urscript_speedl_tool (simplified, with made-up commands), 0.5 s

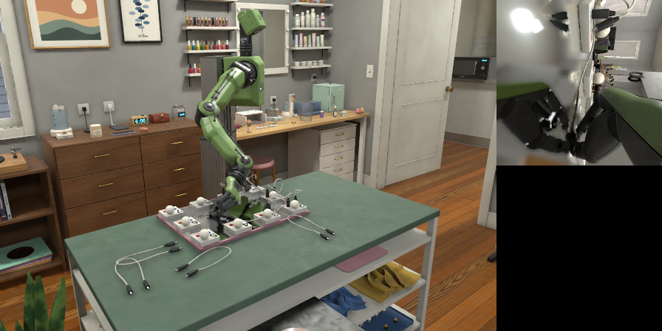R -128 552 1258, -75 56 -35, 38 -7 -92, 1, tips 13 35 124, 15 59 127, 6 43 74, -10 40 66. Base. Camera 1415, -1 29 96, 100 2 0

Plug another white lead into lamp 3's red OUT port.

speedl(in_tool([0.000, 0.000, 0.000, 0.00, 0.00, 0.00]), a=5)
rq_move(255)
set_thumb([0.002, 0.026, -0.008])
set_index([0.004, -0.023, -0.010])
set_middle([0.000, 0.000, -0.011])
set_ring([0.000, 0.000, -0.010])
set_base([0.000, 0.000, 0.000])
